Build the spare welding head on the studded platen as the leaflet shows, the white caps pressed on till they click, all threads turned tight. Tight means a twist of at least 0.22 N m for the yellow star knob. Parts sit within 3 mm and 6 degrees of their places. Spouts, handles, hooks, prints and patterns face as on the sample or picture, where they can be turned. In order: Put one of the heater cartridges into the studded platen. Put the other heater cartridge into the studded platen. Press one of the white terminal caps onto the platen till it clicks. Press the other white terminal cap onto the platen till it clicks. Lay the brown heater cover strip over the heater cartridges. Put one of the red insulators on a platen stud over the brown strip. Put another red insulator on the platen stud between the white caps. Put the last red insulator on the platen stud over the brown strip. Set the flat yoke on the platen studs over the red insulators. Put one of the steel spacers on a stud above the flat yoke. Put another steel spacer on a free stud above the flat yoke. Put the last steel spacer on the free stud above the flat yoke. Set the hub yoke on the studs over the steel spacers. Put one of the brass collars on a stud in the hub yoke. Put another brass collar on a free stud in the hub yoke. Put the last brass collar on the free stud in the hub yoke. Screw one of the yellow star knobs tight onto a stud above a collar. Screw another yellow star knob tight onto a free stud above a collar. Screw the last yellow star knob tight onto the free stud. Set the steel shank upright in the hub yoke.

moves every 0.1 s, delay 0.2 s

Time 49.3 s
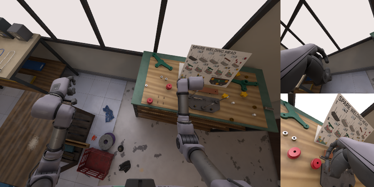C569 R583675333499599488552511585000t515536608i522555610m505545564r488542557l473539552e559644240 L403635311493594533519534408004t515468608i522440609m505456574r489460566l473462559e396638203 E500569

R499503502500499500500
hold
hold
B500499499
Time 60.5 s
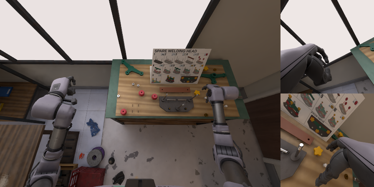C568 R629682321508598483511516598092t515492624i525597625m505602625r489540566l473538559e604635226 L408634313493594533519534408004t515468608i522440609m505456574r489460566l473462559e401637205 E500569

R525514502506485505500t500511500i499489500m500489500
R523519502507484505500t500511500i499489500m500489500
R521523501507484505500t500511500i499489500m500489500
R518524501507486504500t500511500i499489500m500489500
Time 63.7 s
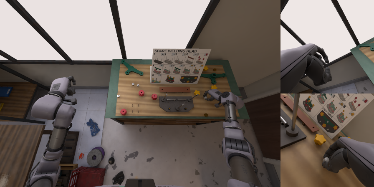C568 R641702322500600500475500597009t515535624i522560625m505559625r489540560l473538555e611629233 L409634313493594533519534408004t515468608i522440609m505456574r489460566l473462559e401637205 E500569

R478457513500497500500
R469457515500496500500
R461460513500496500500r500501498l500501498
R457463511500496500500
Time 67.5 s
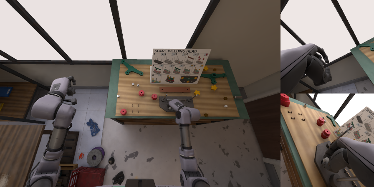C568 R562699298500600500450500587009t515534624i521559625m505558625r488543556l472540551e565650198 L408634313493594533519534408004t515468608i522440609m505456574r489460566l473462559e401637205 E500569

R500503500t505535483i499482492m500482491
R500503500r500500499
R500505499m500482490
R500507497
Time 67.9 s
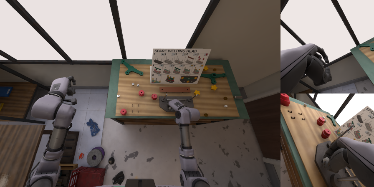C568 R562700298500600500450500587007t516536624i521558624m505558625r488543557l472540551e565650198 L409634313493594533519534408004t515468608i522440609m505456574r489460566l473462559e401637205 E500569

R500509495t504534483
R500511493
R500514492
R500516491t504535481i499483493m500483491
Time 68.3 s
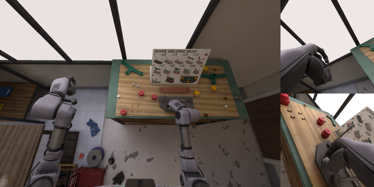C568 R562701298500600502450498587007t516536624i521558624m505557624r488543556l472540551e565650197 L409634314493594533519534408004t515468608i522440609m505456574r489460566l473462559e401637205 E500569

hold
R499515490
hold
hold
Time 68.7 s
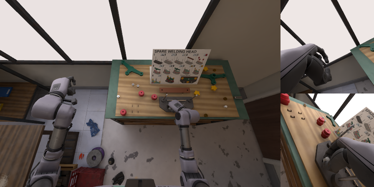C568 R562701298500600503450497587007t516536623i521559624m505558623r488543556l472540551e565650196 L409634314493594534519534408004t515468608i522440609m505456574r489460566l473462559e401637205 E500569

R499509494
R499504496
R498500498
R498498500
R498497500
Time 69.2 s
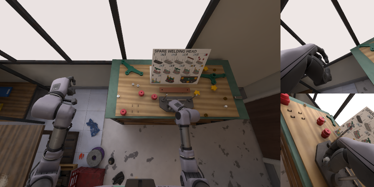C568 R562701297500600501450499587007t516537623i522559625m505559624r488543556l472540551e565650197 L409634313493594533519534408004t515468608i522440609m505456574r489460566l473462559e401637205 E500569

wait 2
R499498501
Rt503525489i499487495m500487494
R500499501t501508498i500496499m500496499
R501500501t500499500i500501500m500501500
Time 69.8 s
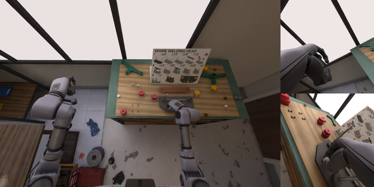C568 R562700298500600500450500587007t516536623i522559625m505558625r488543556l472540551e565650198 L409634313493594533519534408004t515468608i522440609m505456574r489460566l473462559e401637205 E500569

hold
R501499500t500500499i500501500m500502500
R501492500i500501500
R501482500t500498500i500503500m500504500
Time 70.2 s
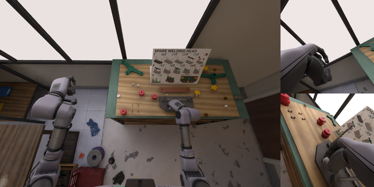C568 R562700298500600500450500587012t516533624i522561625m505560625r488543556l472540551e565650198 L409634313493594533519534408004t515468608i522440609m505456574r489460566l473462559e401637205 E500569

R500467500t499493500i501507500m500507500r500499503l500499503
R500455500r500499505l501498505
R500446500i500504500r500499506l501498506
R503444501500501500500t500498501m500501500r500499506l500499505
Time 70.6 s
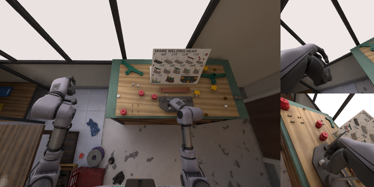C568 R562688298500600500450500587023t515528624i522567625m505566625r488542558l473539554e566650199 L408634313493594533519534408004t515468608i522440609m505456574r489460566l473462559e401637205 E500569

R514448501500502500500i500499500r500499505l500499503
R528453501500504500500i500501500m500501500r500499504l500500502
R543466502499508500500t500499500
R552478502499511500500i500501500l500500501
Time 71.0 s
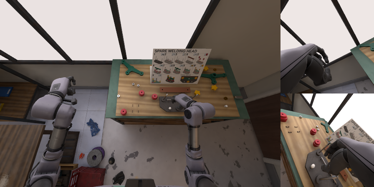C568 R568667298500600501453499588027t515526624i522568625m505568625r489540565l473538559e578649203 L408634313493594533519534408004t515468608i522440609m505456574r489460566l473462559e401637205 E500569

R557489502500514501500
R558494502500515501500
R560498503500515500500
R560501503500515500500
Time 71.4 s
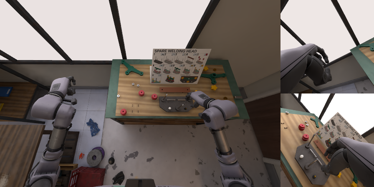C568 R590660299500600500470500595028t515525624i522569625m505568625r489540566l473538559e615630198 L409634313493594533519534408004t515468608i522440609m505456574r489460566l473462559e400637205 E500569

R559505503501515500500
R560506502501516499500
R558508503501515499500
R556510503500515500500
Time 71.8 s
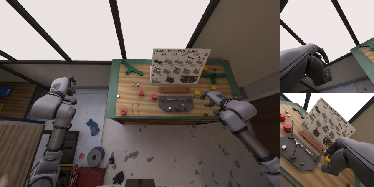C568 R614662300500600500491500600028t515525624i522569625m505568625r489540566l473538560e638599198 L409634313493594533519534408004t515468608i522440609m505456574r489460566l473462559e401637205 E500569

R558513503500515500500
R558514503500515500500
R556516503501515500500
R556518503501516499500
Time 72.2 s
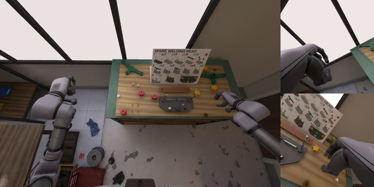C568 R638666301500600500512500599028t515525624i522569625m505568625r489540566l473538560e642589200 L409634313493594533519534408004t515468608i522440609m505456574r489460566l473462559e401637205 E500569

R555521502500516499500
R553525502500515499500
R552529503500515499500
R548532503500514499500
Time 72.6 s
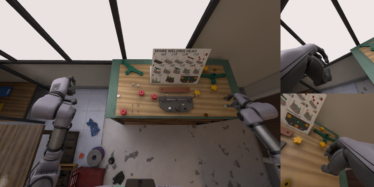C568 R661675302500600501533499594028t515525624i522569625m505568625r489540566l473538560e635605202 L409634313493594533519534408004t515468608i522440609m505456574r489460566l473462559e401637205 E500569

R543538503500512500500
R534541503499508500500
R520541502499505499500
R508533503
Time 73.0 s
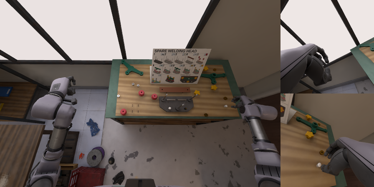C568 R679689303499600500549500587028t515525624i522569625m505568625r489540566l473538560e626619215 L409634313493594533519534408004t515468608i522440609m505456574r489460566l473462559e401637205 E500569

R501520501
R499507502
hold
R499500501500500500500
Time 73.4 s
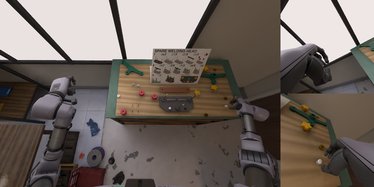C568 R682698303500600500550500586028t515525624i522569625m505568625r489540566l473538560e621623223 L409634313493594533519534408004t515468608i522440609m505456574r489460566l473462559e401637205 E500569

R498501501
R496504502
R494508503
R493514503
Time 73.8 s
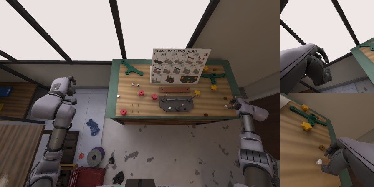C568 R681698304500600500550500586028t515525624i522569625m505568625r489540566l473538560e620623223 L409634313493594533519534408004t515468608i522440609m505456574r489460566l473462559e401637205 E500569

R495518503t500502500i500499500m500498500
R497515502t500505500i500496500m500495500
R499510501
R500504500t500504500i500496500m500495500
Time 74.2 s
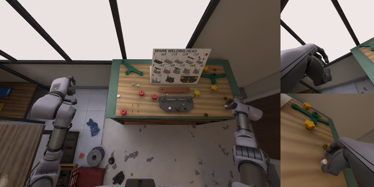C568 R679704305500600500550500586025t515527624i522567625m505567625r489540566l473538560e617625228 L408634313493594533519534408004t515468608i522440609m505456574r489460566l473462559e401637205 E500569

R500502500t500504500i500496500m500495500
Rt500504500i500496500m500495500
Rt500504500i500496500m500495500
Rt500499500i500495500m500500499
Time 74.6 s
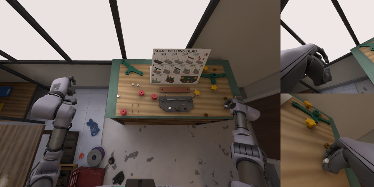C568 R679705305500600500550500586015t515531624i522562625m505561625r489540566l473538560e616625229 L408634313493594533519534408004t515468608i522440609m505456574r489460566l473462559e401637205 E500569

Ri500495500m500501500
Ri500495500
Ri500495500
Rt500504499i500499499m500499499
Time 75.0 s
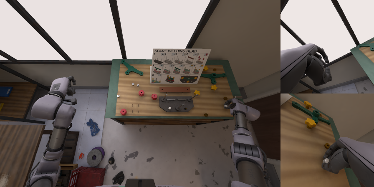C568 R679705305500600500550500586014t515530625i521557626m505561625r489540566l473538560e616625229 L409634313493594533519534408004t515468608i522440609m505456574r489460566l473462559e401637205 E500569

Rt501509498i500498499m500496499r500500498l500500498
R500498500r500500497
R500492500t501507499i500497499m500497499l500500497
R498484499t500507498i500495498m500496498r500500497
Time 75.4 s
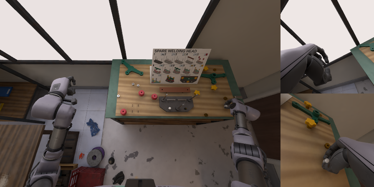C568 R679705305500600500550500586011t515533624i521557625m505560626r489540564l473538558e616625229 L408634313493594533519534408004t515468608i522440609m505456574r489460566l473462559e401637205 E500569

R486478496500498500500t500508498r500500497l500500498
R471476494500496500500t501509497m500495498l500500498
R454481493500492500500t501510497i500495498r500500497l500500498
R446488494500490501500t501512496i500494498m500494497l500500498
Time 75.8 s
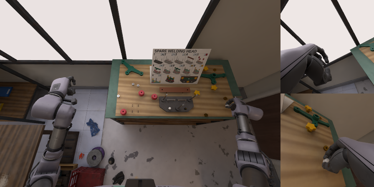C568 R674697304501600500548500588010t515533624i521556625m505560625r489540561l473538556e620625216 L409634313493594533519534408004t515468608i522440609m505456574r489460566l473462559e401637205 E500569

R442492495500489501500t501513496r500501497l500501498
R443494495500489501500l500501498
R443496496500488501500r500501498l500501498
R443497496500488501500t501512496m500493497r500501499
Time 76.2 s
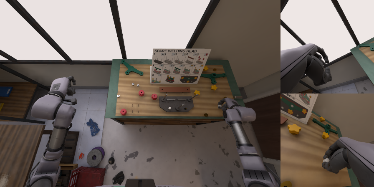C568 R651693301501600500535500594009t515534624i521556625m505560625r488541558l473538553e621625202 L409634313493594533519534408004t515468608i522440609m505456574r489460566l473462559e401637205 E500569

R442498497500488501500
R442499497500489501500r500501499l500501499
R443500498500489500500
R442501498500488500500t501510497m500494497r500501499l500501499
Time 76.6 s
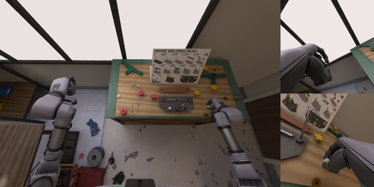C568 R628692300501600500519500598009t515534624i521556625m505560625r488542556l473539552e614630196 L408634313493594533519534408004t515468608i522440609m505456574r489460566l473462559e401637205 E500569

R443502498500489501500t501508498i500495498m500495498
R446504498500490501500
R453506498500493501500i500496499
R462507498500496500500m500496498
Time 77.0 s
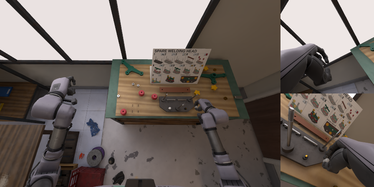C568 R605693299501600501504499600010t515533624i521556625m505560625r488543555l472540551e599640193 L409634313493594533519534408004t515468608i522440609m505456574r489460566l473462559e401637205 E500569

R478508499500498500500
R491509500
hold
R500502500
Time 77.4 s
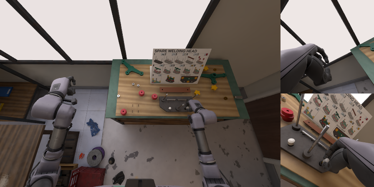C568 R594696298501600501500499600010t515533624i521556625m505560625r488543555l472540551e587645193 L409634313493594533519534408004t515468608i522440609m505456574r489460566l473462559e401637205 E500569

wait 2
R500501500
R499502500
R499504500
R499506500
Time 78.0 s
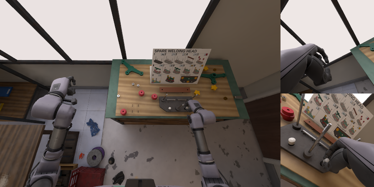C568 R594697298500600501500499600010t515533624i521556625m505560625r488543555l472540551e587645193 L409634313493594533519534408004t515468608i522440609m505456574r489460566l473462559e401637205 E500569

R500506500
R500505500
hold
hold
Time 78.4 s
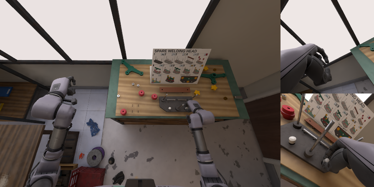C568 R593699298500600501500499600010t515533624i521556625m505560625r488543555l472540551e586646193 L408634313493594533519534408004t515468608i522440609m505456574r489460566l473462559e401637205 E500569

hold
R500501500t500515495i499492497m500492497r500500501l500500501
R500502500t502524491i499488495m500488495
R500503500t502525490i499487494m500487494
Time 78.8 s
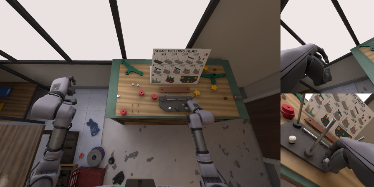C568 R593699298500600501500499600009t515533624i521556625m505560625r488543556l472540551e586646193 L409634313493594533519534408004t515468608i522440609m505456574r489460566l473462559e401637205 E500569

R500503500t503526490i499487495m500486494
R500505498l500500499
R500507497t504529487i499486494m500485493r500500499
R500510495t504533485i499484493m500484492
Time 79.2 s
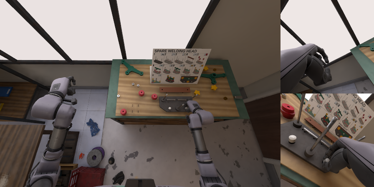C568 R593700298501600501500499600008t514534624i521555625m505559625r488543556l472540551e585646193 L409634313493594533519534408004t515468608i522440609m505456574r489460566l473462559e401637205 E500569

R500512494t505536482i499482492m500482491
R500514493
R500516492m500483492
R500515492
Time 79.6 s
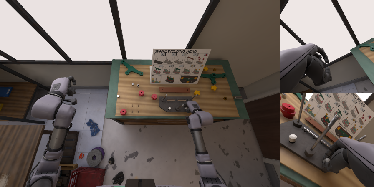C568 R593701298501600502500498600007t514535624i521555625m505559624r488543555l472540551e585646192 L409634314493594533519534408004t515468608i522440609m505456574r489460566l473462559e401637205 E500569

hold
hold
hold
R500508495
R500503497
